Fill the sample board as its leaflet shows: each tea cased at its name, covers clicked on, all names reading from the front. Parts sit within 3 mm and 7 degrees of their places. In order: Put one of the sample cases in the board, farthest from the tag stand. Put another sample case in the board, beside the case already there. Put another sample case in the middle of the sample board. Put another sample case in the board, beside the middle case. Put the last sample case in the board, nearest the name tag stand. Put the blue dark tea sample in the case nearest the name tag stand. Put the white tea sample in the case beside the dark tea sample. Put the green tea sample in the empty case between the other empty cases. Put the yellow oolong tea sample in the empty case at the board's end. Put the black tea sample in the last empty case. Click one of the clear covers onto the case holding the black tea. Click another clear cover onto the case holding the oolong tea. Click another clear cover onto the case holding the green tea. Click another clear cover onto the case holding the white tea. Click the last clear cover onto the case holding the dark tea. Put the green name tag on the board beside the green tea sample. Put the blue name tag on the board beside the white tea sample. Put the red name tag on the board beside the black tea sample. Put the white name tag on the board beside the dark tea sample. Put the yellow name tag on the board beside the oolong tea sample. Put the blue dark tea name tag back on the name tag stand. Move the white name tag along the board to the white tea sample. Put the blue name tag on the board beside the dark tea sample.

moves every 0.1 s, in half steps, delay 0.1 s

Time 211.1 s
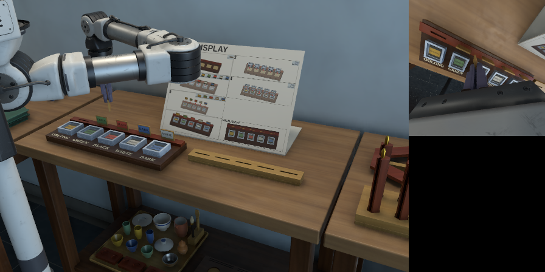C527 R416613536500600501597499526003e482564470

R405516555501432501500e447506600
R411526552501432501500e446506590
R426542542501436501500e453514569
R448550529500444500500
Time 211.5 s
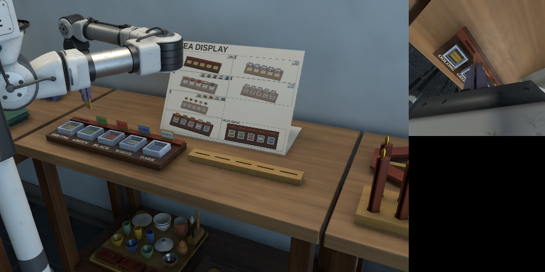C527 R397618548500600500572500570003e471565492

R473542515501456501500
R491530506501468501500
R499514501500484500500
R500504500
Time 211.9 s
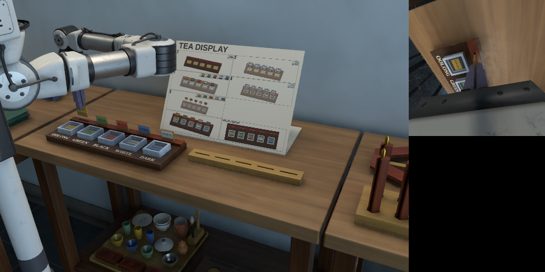C527 R391625551499600501548500588003e466570498

R500500500500500500500
hold
R500502500
R500510500
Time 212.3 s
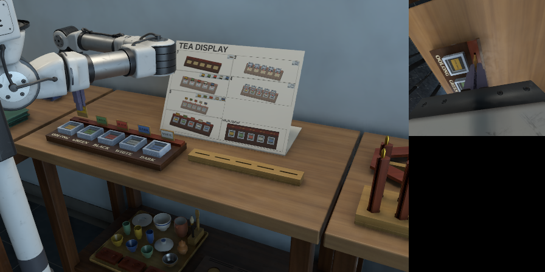C527 R391626551500600500547500588003e466570499

R499518499
R499520499
R500518500
R500516500
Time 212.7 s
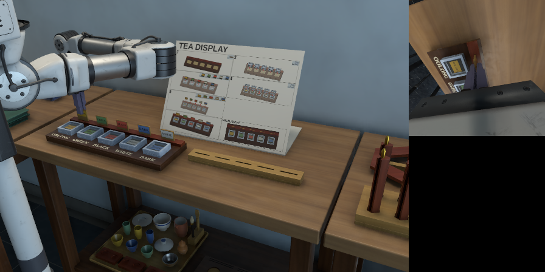C527 R391629551500600500548500588003e466571498

R500514500
R500508500
hold
hold
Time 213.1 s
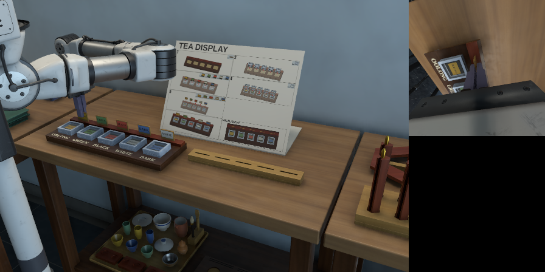C527 R391631551500600500548500588003e466573498

R500502500500500500516
hold
hold
hold
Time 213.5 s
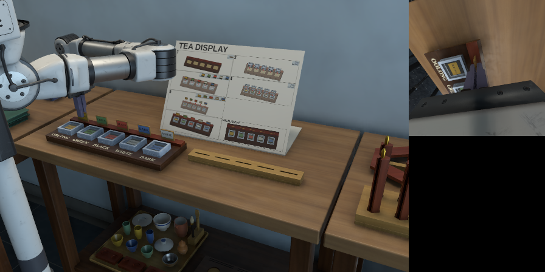C527 R391631551500600500548500588003e466573498

hold
hold
R500482500
R500450500e504466501
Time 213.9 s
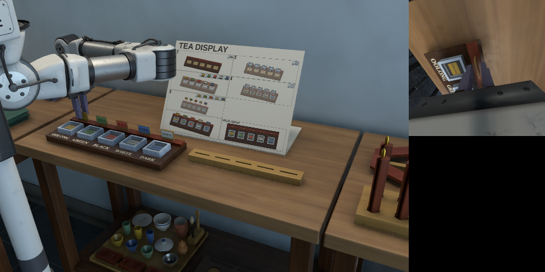C527 R391631551500600500548500588019e466573498

R516436493e514460489
R541448479
R567468465
R585484455
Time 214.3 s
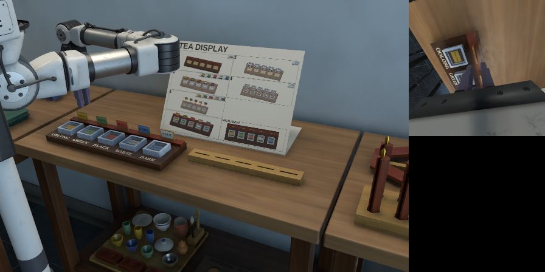C527 R397620548500600501548500588019e469567495

R592492451e556498403
R594498447e549496398
R594500447e540496398
R594500450
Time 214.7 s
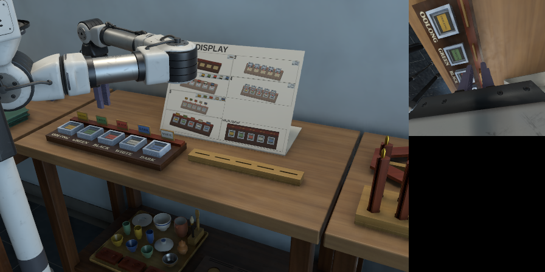C527 R414618539500600501548500588019e480566475

R594502450
R595504448
R587510451e512502401
R575516459e506502415
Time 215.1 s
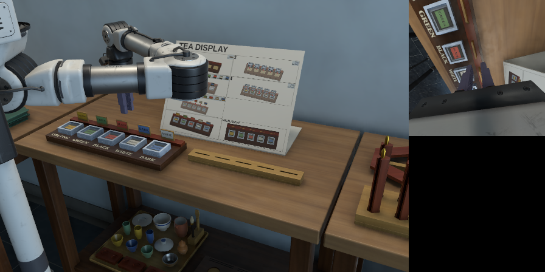C527 R437619526500600501548500588019e486568452

R555520471
R531520483
R513514493
R504508499
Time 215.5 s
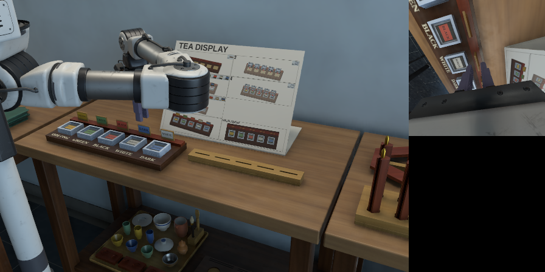C527 R447623521500600500548500588019e487569439

R500502500
hold
hold
hold
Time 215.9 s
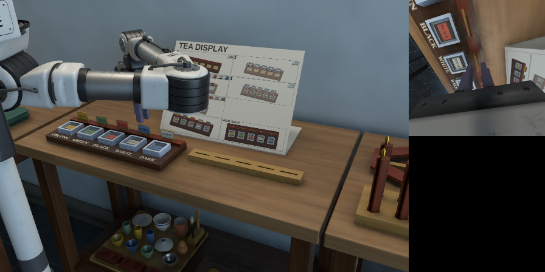C527 R447624521500600500548500588019e487570439

R499518501
R499536501
R499540501
R500530500
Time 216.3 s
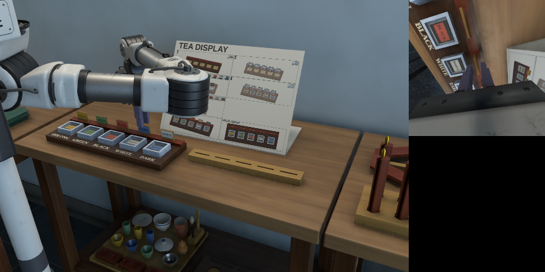C527 R447628521500600500548500588019e486572439

R500516500
hold
hold
hold
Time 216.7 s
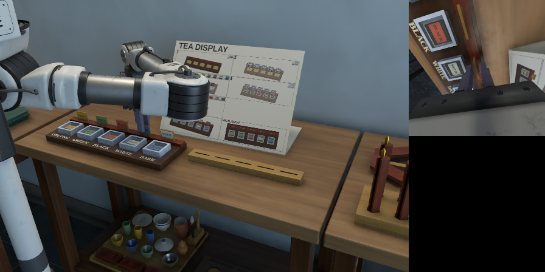C527 R447631521500600500548500588019e486574439

R500500500500500500481
hold
hold
hold
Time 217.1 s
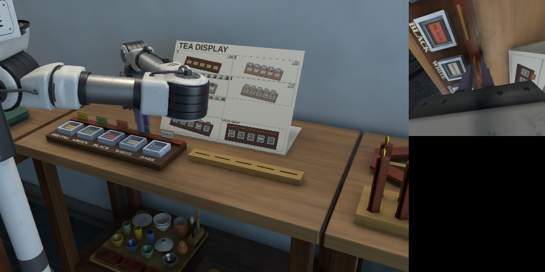C527 R447631521500600500548500588019e486574439

hold
hold
R500492500
R500476500
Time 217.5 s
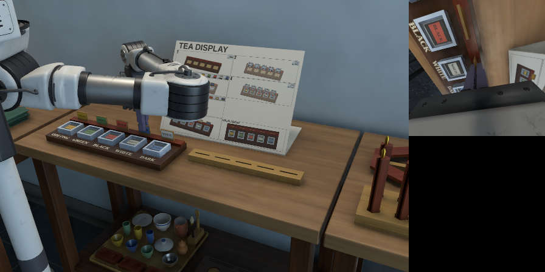C527 R447631521500600500548500588003e486574439

R500460500
R500448500e503470503
R511446492e503464489
R534450478
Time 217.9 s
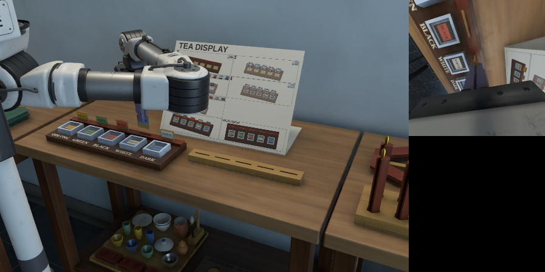C527 R447622521500600500548500588003e487570439

R558462465
R575476454500498500500
R582488447
R584496445e483498424
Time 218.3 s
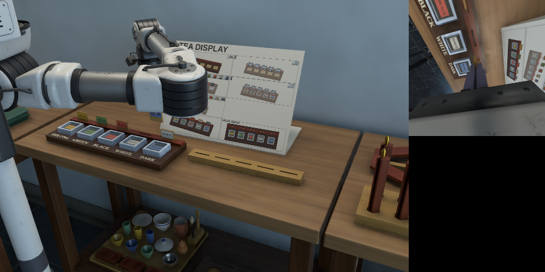C527 R458615514500600500547500588003e486566428

R585502447e482496428
R584508445500498500500e479502433
R582518447e479508442
R579530450
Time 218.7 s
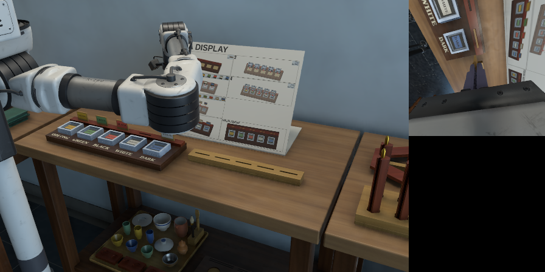C527 R478616501500600501546500589003e482567412

R565544458
R545554472
R524552485499498499500
R510538493
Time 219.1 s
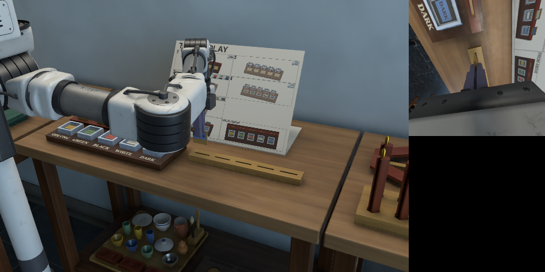C527 R491626494499600500546500589003e478571404

R503520497
hold
hold
hold
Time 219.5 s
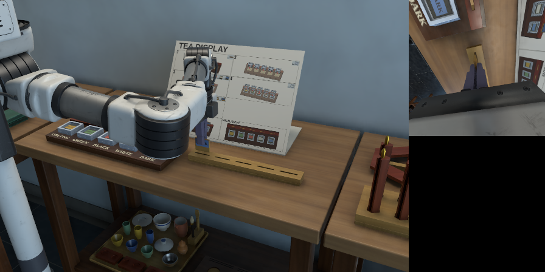C527 R491630493500600500545500589003e478574403

hold
R499502501
R497506503
R497510503
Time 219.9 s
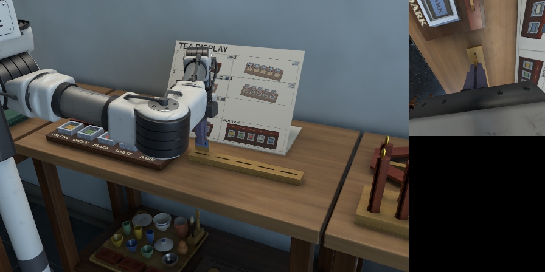C527 R491630493500600500545500589003e478574403

R499512501
R500514500
R501516499
R501518499e499504499
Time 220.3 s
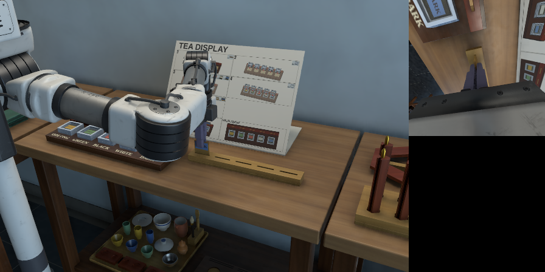C527 R491633493500600500545500589003e477575403

R500516500e500500500
hold
hold
R500500500
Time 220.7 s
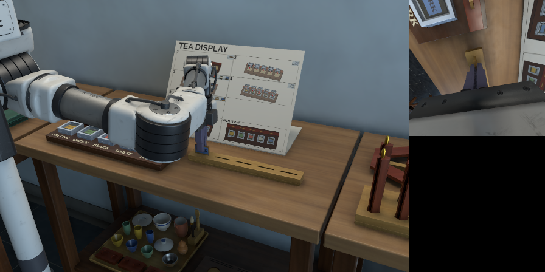C527 R491635493500600500545500589003e477576403

hold
R500500500500500500516
R500500500
hold
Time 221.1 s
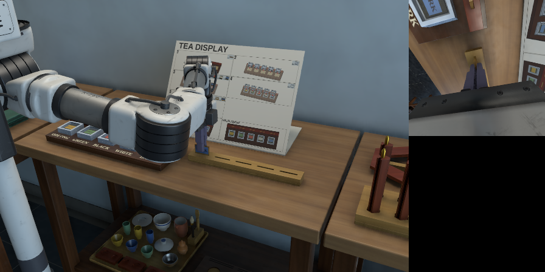C527 R491635493500600500545500589003e477576403

hold
R500496500
R500468500
R499440501
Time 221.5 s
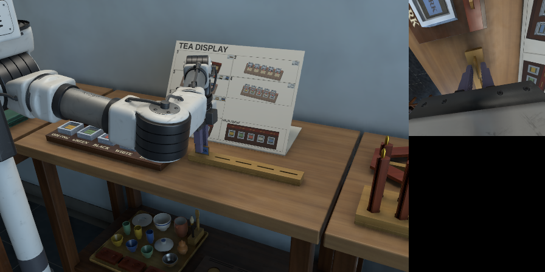C527 R491635493500600500545500589019e477576403

R487432510
R472444520
R453462535500502500500e515476530
R436480546
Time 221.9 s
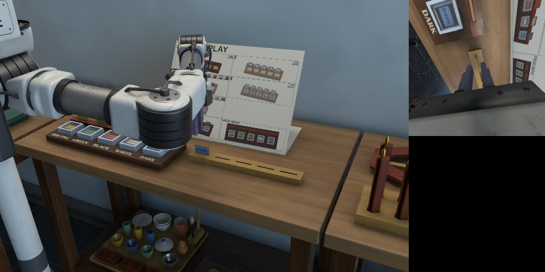C527 R487621496500600500545500589019e479570405

R429492551500502500500
R429502551
R436510544
R446514536500502500500e513504541
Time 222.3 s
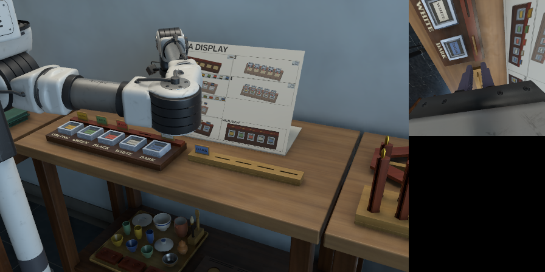C527 R472620507500600500546500589019e483569415

R467516524
R486514511
R496510504
hold
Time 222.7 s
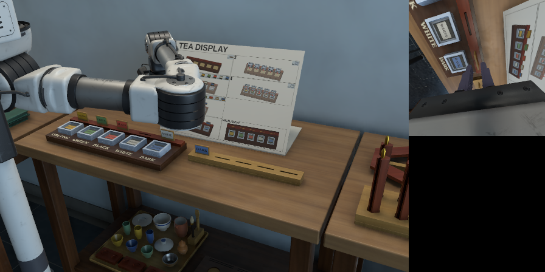C527 R466623511501600500547500588019e485570422

hold
hold
R499518499
R497536500
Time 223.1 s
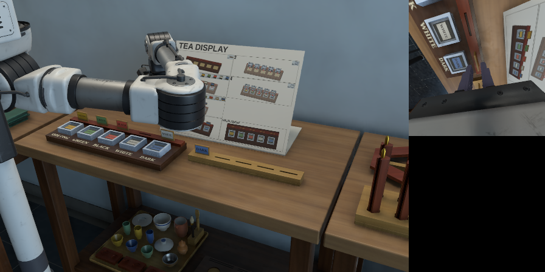C527 R466624511500600500547500588019e484571422

R499538501
R500530500
R500516500
hold
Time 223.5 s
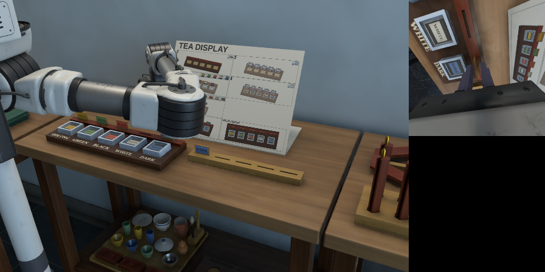C527 R465631511500600500547500588019e484574422

hold
R500500500500500500481
hold
hold
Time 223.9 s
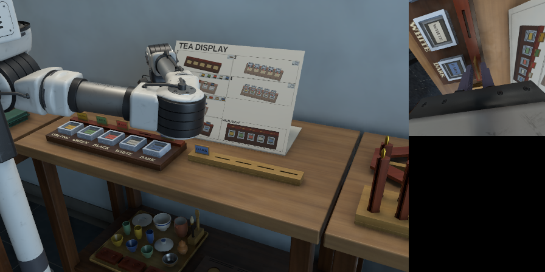C527 R465631511500600500547500588019e484575422

hold
hold
hold
R500498500
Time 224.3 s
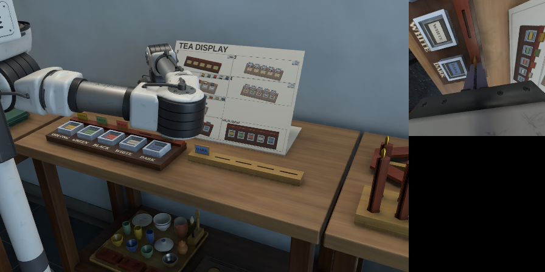C527 R465631511500600500547500588003e484575422

R500484500
R500468500
R500458500
R494454503e504472504
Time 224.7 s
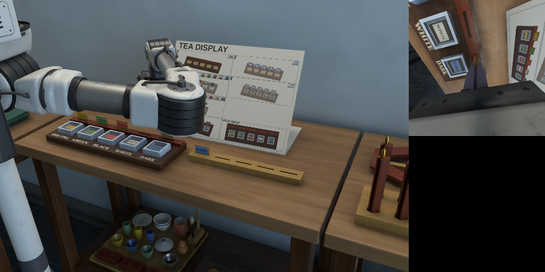C527 R465628511500600500547500588003e484573422

R465460518e508474528
R435474536e511486559
R421500545e511502571
R425520541e505514571
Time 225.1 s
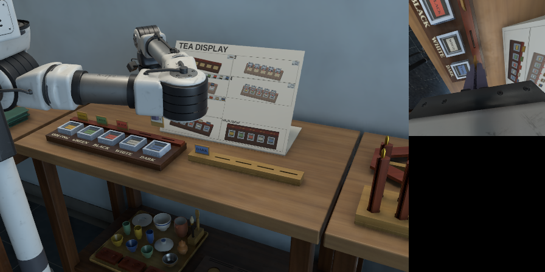C527 R456620516501600500547500588003e486569428

R450530527e503514545
R477528511
R494516503
hold
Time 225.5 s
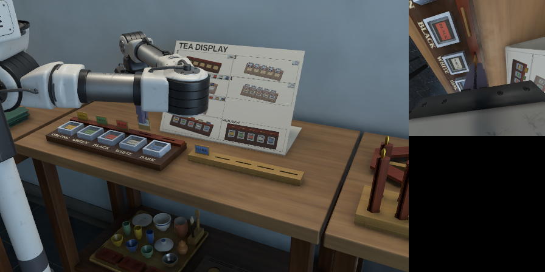C527 R447625521500600500547500588003e486571439

hold
hold
R500510500
R499518501
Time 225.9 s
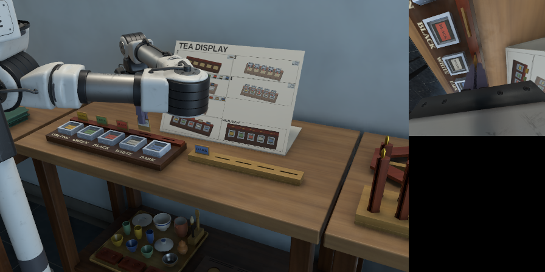C527 R447626521500600500547500588003e486572439

R499520501
R500518500
R500516500
R500514500
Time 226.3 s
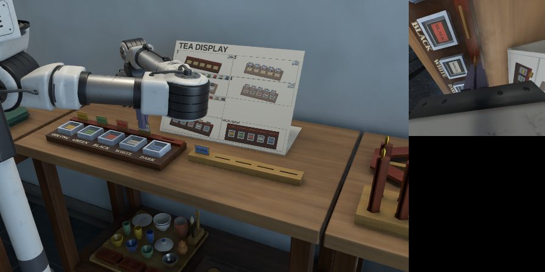C527 R447630521500600500547500588003e486574439

R500508500
R500504500
hold
hold
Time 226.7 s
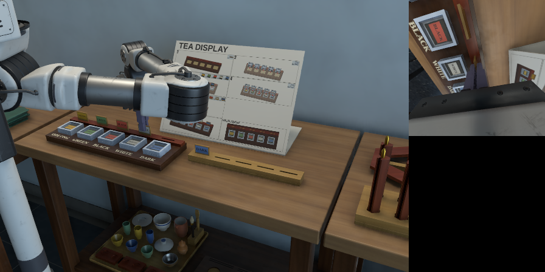C527 R447631521500600500547500588003e486575439

R500502500500500500516
hold
hold
R500500500
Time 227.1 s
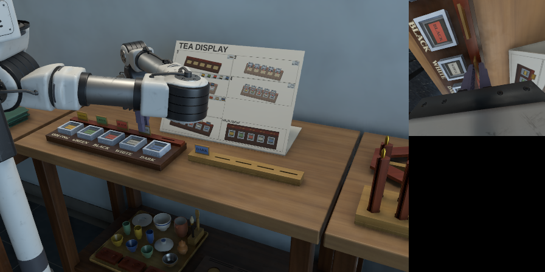C527 R447631521500600500547500588011e486575439

hold
hold
R500482500
R500452500
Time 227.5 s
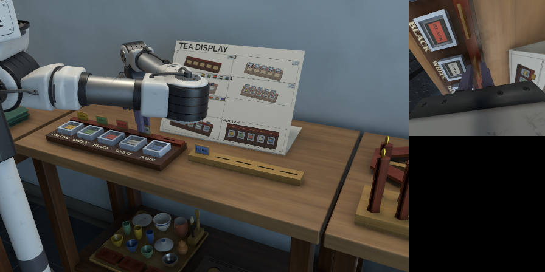C527 R447632521500600500547500588019e486575439

R516438490
R544448473
R570468457500498500500e496478425
R587484445e489484415
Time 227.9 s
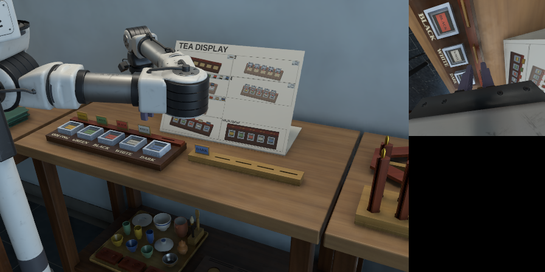C527 R451621518500600500547499588019e486570435

R594492441e483494415
R595498440e481498418
R595504440500498500500e478502424
R594512438e476506433
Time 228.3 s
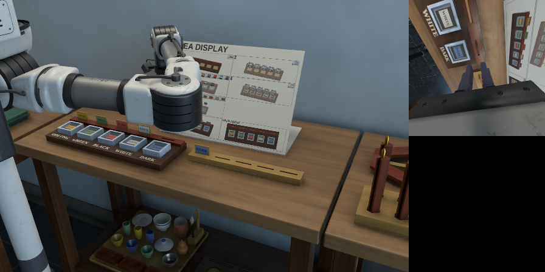C527 R473619505500600500546499589019e483568416

R584520445e478508443
R568534455e482514459
R547536471
R524532485500498500500
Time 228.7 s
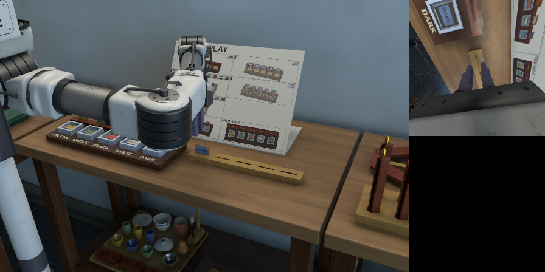C527 R488623495500600500545499589019e479570404

R509520494
hold
hold
hold
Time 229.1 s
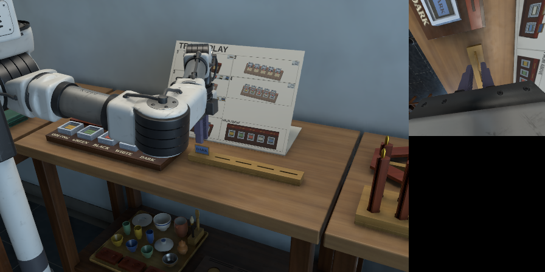C527 R492628493500600501545500590019e478573403

hold
R499518501
R497536503
R499538504
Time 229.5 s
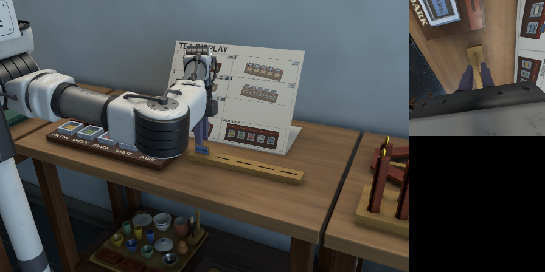C527 R491630493500600500545500590019e477573403

R499530501
R500516500
hold
R500500500
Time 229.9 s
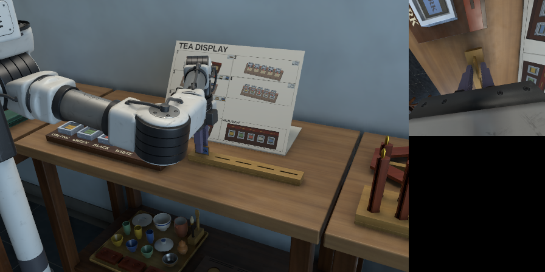C527 R491635493500600500545500589019e477577403

hold
R500500500500500500481
hold
hold
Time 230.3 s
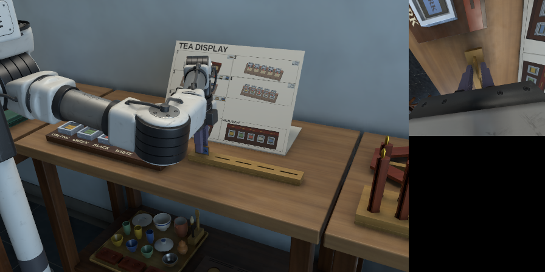C527 R491635493500600500545499589017e477577403

hold
R500498500
R500484500
R500470500
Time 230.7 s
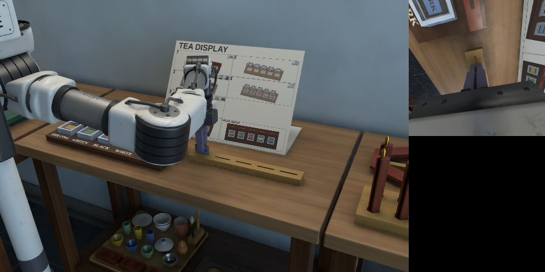C527 R491635493500600500545500589003e477577403

R500458500e504472501
R499452501
R483456511
R465466524
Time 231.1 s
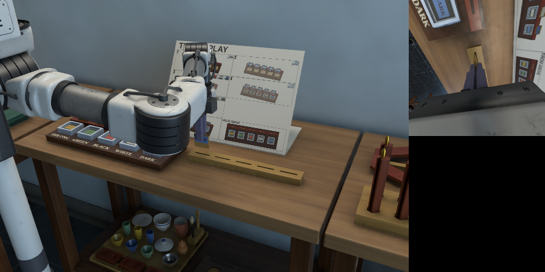C527 R491626494500600501545499589003e478572403

R447478538500502500500
R436490546
R430498549500502500500e518500550
R432504548e518496552
